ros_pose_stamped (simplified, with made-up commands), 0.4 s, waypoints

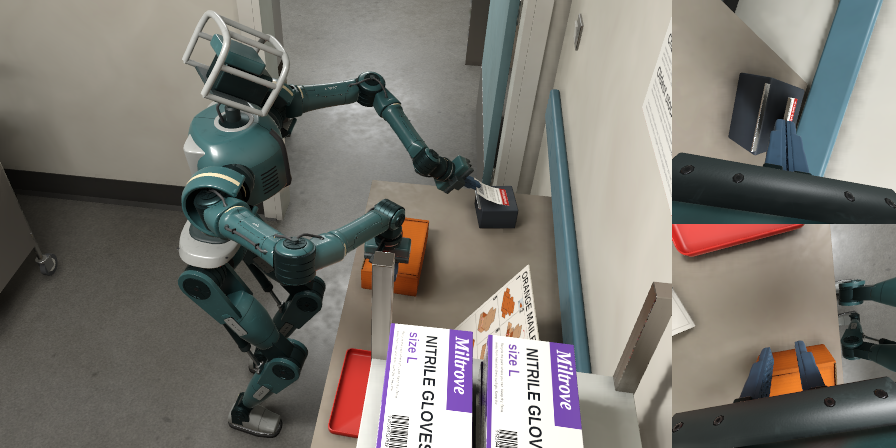R 455 -169 145, -1 0 -100, -100 -1 1, 28. L 660 266 125, 71 37 -60, 61 12 79, 0. Base. Camera 606 -1357 1410, -17 72 -67, 98 20 -3
right_pose: {position: {x: 0.4549, y: -0.1693, z: 0.1454}, orientation: {x: 0.711, y: -0.703, z: -0.003, w: 0.003}}
right_gripper: {position: 0.0279}
left_pose: {position: {x: 0.6596, y: 0.2657, z: 0.1248}, orientation: {x: 0.530, y: 0.722, z: 0.399, w: 0.198}}
left_gripper: {position: 0.0000}
base: {forward: 0.0000, left: 0.0000, turn_left: 0.000}

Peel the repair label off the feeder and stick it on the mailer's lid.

right_pose: {position: {x: 0.4546, y: -0.1694, z: 0.1456}, orientation: {x: 0.711, y: -0.703, z: -0.003, w: 0.003}}
left_pose: {position: {x: 0.6530, y: 0.2645, z: 0.1807}, orientation: {x: 0.529, y: 0.722, z: 0.399, w: 0.199}}
left_gripper: {position: 0.0002}
base: {forward: -0.0001, left: -0.0001, turn_left: 0.000}
